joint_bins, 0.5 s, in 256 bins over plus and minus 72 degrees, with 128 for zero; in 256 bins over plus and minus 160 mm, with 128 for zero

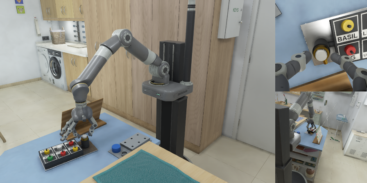R joints 6 47 7 85 -22 56 14, 688 -9 94, 1 0 -100, 91 -42 1, 41, tips 0 -33 176, 30 118 163, 0 31 178, -30 122 159. Torso joints 780. Base. Camera 1181 979 737, -64 -69 -34, -73 68 -1

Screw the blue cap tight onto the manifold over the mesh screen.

121 118 127 138 130 129 139 105 128 120 128 128 131 125 128 135 128 128 129 127 128 128 128 128
